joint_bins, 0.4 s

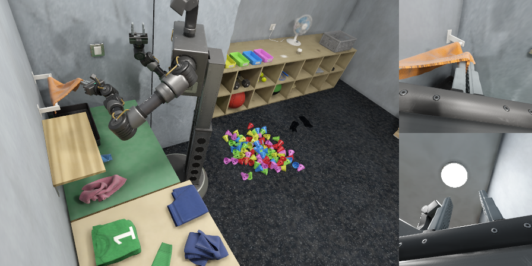R joints 2 -7 10 136 -29 42 90, 341 -194 1433, 0 24 97, 99 16 -4, 50. L joints 55 35 -86 110 23 -37 55, 627 55 1168, 83 -54 -14, -54 -84 0, 3. Torso joints 921. Base. Camera 155 1322 2058, -14 -71 -69, -99 6 15

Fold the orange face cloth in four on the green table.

128 128 128 127 128 128 127 115 128 128 128 127 128 129 129 0 133 128 128 128
